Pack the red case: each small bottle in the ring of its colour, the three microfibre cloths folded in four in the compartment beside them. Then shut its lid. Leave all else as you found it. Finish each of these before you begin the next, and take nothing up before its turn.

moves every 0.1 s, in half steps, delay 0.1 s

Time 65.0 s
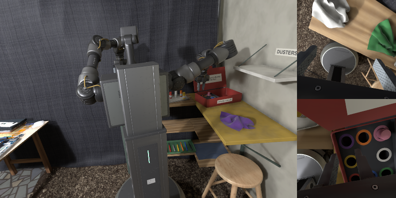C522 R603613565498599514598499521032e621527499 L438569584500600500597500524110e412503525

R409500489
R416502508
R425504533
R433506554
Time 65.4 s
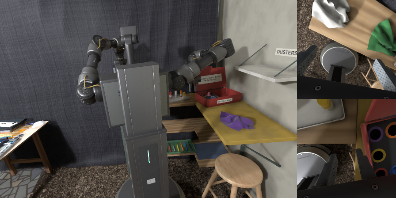C522 R584613562498599513598499521036e619525505 L438569584500600500597500523110e412503525

R441508573
R445508586
R449508593
R448508594
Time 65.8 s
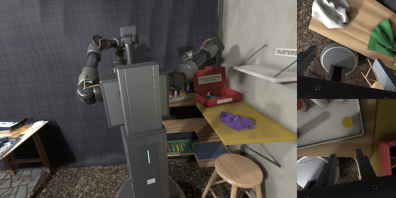C522 R572614576498599512598500521036e609520523 L438570584500600500597500523110e412503525

R448508596
R449506593
R458504578
R469502557
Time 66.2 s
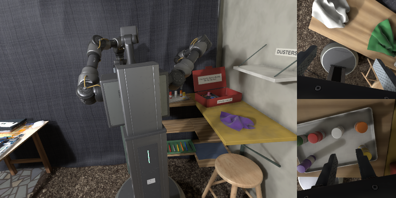C522 R561616595498599512598500521036e594517541 L438570584500600500597500523110e412503525

R486500531
R497500512
hold
hold
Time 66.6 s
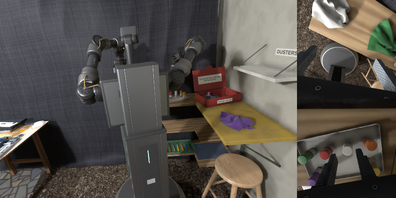C522 R557616602497599513598500521036e588517546 L438570584500600500597500523110e412503525

hold
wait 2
R500498498
hold
R500498500
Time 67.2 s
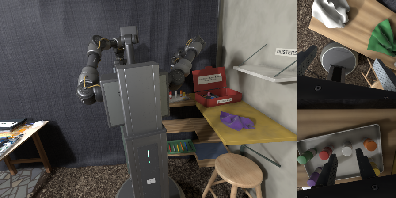C522 R557616602497599513598500521036e588517546 L438570584500600500597500524110e412503525

hold
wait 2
R500520500
R500540500
R500552500
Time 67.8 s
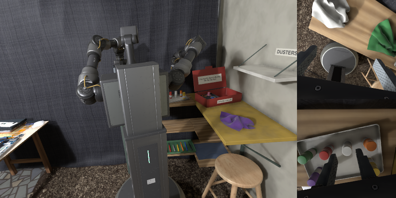C522 R557617602497599513598500521036e588517547 L438569584500600500597500523110e412503525

R500550500
R500532498
hold
hold
